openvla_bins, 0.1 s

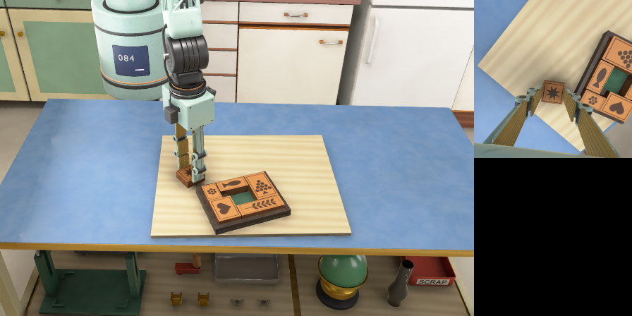R -127 23 1365, -3 79 62, 61 51 -61, 57. Camera 924, 3 -79 -62

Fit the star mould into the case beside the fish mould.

128 124 125 128 128 128 69
